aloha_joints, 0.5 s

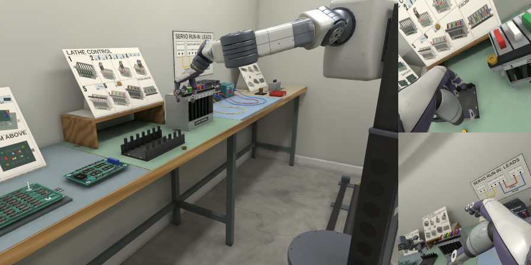R joints 124 89 -131 123 -164 -21 -43, 469 -204 1233, 2 97 -23, 95 5 32, 96, tips 15 -12 123, 21 106 124, 4 106 125, -13 107 122, -28 104 102. L joints 33 77 -39 110 44 -73 70, 517 475 994, 1 0 -100, -80 -60 0, 30, tips 15 -16 125, 15 -78 126, 6 -44 75, -10 -40 66, -21 -39 60. Torso joints 766. Base. Camera -468 1159 1216, 76 -58 -29, -61 -79 -1
[0.572, 1.350, -0.681, 1.914, 0.760, -1.278, 1.228, 0.31, 0.015, -0.016, 0.125, 0.015, -0.078, 0.126, 0.006, -0.044, 0.075, -0.010, -0.040, 0.066, -0.021, -0.039, 0.060, 2.164, 1.546, -2.292, 2.143, -2.869, -0.368, -0.747, 1.00, 0.015, -0.012, 0.123, 0.021, 0.106, 0.124, 0.004, 0.106, 0.125, -0.013, 0.107, 0.122, -0.028, 0.104, 0.102, 0.766, 0.000, 0.000, 0.000]

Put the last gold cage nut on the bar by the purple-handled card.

[0.423, 1.441, -0.714, 1.969, 0.690, -1.363, 1.662, 0.31, 0.015, -0.016, 0.125, 0.014, -0.077, 0.126, 0.006, -0.044, 0.075, -0.010, -0.040, 0.066, -0.021, -0.039, 0.059, 2.164, 1.545, -2.292, 2.144, -2.869, -0.368, -0.747, 1.00, 0.015, -0.012, 0.123, 0.021, 0.106, 0.124, 0.004, 0.106, 0.125, -0.013, 0.107, 0.122, -0.028, 0.104, 0.102, 0.766, 0.000, 0.000, 0.000]
